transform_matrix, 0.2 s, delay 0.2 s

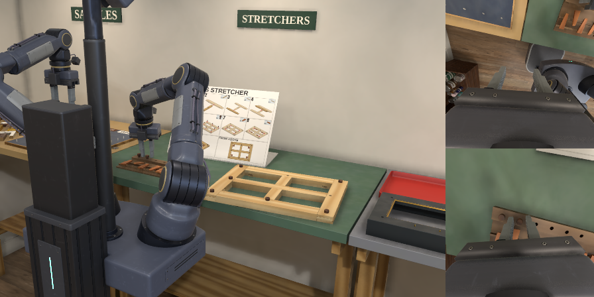R 416 211 37, 16 6 -98, 35 -94 0, 26. L 202 399 240, 0 0 -100, 12 -99 0, 59. Base. Camera -840 -816 560, 83 46 -30, 49 -87 2
right matrix: 0.921 0.353 0.165 0.416 0.349 -0.935 0.058 0.211 0.175 0.004 -0.985 0.037; gripper: 0.026
left matrix: 0.993 0.115 -0.001 0.202 0.115 -0.993 -0.001 0.399 -0.001 0.001 -1.000 0.240; gripper: 0.059
base: 0.000 0.000 0.000

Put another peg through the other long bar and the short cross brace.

right gripper: 0.000
left matrix: 0.993 0.115 -0.001 0.202 0.115 -0.993 -0.001 0.399 -0.001 0.000 -1.000 0.240
